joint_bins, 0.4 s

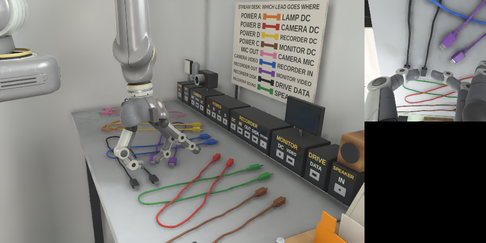R joints 33 35 -7 144 14 -4 -44, 297 -232 897, 2 -12 -99, 99 -13 3, 25, tips 0 -25 158, 30 124 158, 0 23 160, -30 124 158. Torso joints 880. Base. Camera -112 -824 1267, 62 71 -34, 75 -66 0

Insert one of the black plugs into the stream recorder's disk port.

121 144 135 128 141 110 144 42 128 128 128 128 128 128 128 128 128 128 128 128 128 128 128 128
